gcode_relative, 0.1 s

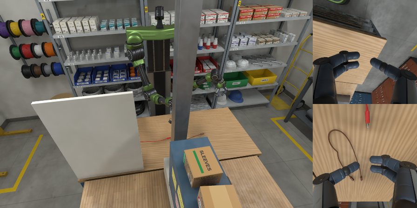R 601 66 102, -4 12 -99, -98 -19 2, 21, tips 0 -20 130, 12 18 130, -12 18 130. L 304 520 152, 22 4 -97, -17 98 0, 22, tips 0 20 130, 12 -19 131, -12 -19 130. Base. Camera 1508 -214 1113, -78 8 -63, 13 99 -3

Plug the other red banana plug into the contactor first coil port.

T1 G91 G1 X0.0 Y0.0 Z0.0 A0.0 B0.0 C0.0 S21.1
M100 (base) -0.2 -24.2 0.0
